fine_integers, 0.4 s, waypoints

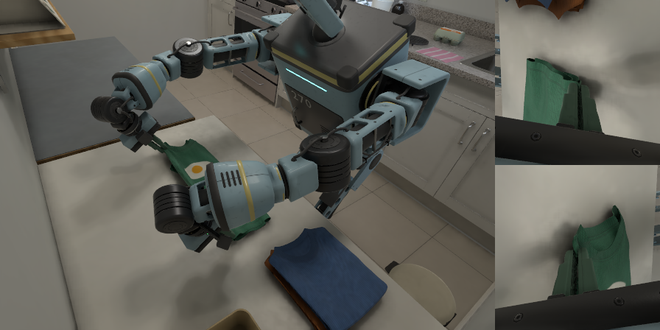R 567 -191 38, -58 3 -81, -81 1 58, 5. L 569 207 36, -59 1 -81, 81 0 -59, 3. Base. Camera 813 565 626, -47 -60 -65, -81 58 6
56655,-19121,3817,18511,-18913,-6257,461,56931,20742,3569,-18611,-18540,6003,258,0,0,0

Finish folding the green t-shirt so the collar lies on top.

58362,-19231,3345,18685,-19058,-5903,477,58566,20815,3198,-18847,-18744,5747,237,3,-6,1
